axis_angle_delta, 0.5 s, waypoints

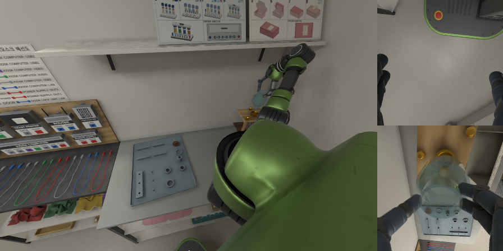R 248 -893 1271, 15 7 -99, -88 47 -9, 45, tips 0 -31 145, 12 31 147, -12 31 147. L 73 219 743, 13 0 -99, -99 0 -13, 126, tips 0 75 145, 12 -74 147, -12 -74 147. Base. Head -47 41. Camera 87 -65 1617, 52 -55 -65, -73 -68 0

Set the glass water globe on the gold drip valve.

right position: -0.3 -0.8 -3.7; rotation: -0.62 0.18 -0.77 1.0; gripper: 3.0; thumb: 0.0 1.4 -0.3; index: 0.0 -1.2 -0.3; middle: 0.0 -1.3 -0.3
left position: 0.0 0.0 0.0; rotation: -0.68 0.73 -0.02 0.1
base: 0.0 0.0 0.0
